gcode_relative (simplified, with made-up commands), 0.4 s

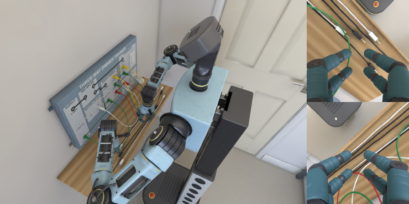R 309 -73 114, 7 6 -100, 66 74 9, 20, tips 19 -18 131, 19 18 131, -19 18 131, -19 -18 131. L 363 183 120, 6 -6 -100, -67 73 -9, 20, tips 19 18 131, 19 -18 131, -19 -18 131, -19 18 131. Base. Camera 2 545 1016, 26 -62 -74, -90 -43 5

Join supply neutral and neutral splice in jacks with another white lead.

T1 G91 G1 X-14.3 Y-86.9 Z-33.0 A-0.7 B1.0 C-14.2 S20.2
T2 G91 G1 X-26.2 Y-8.6 Z-29.2 A0.9 B1.7 C14.0 S19.6
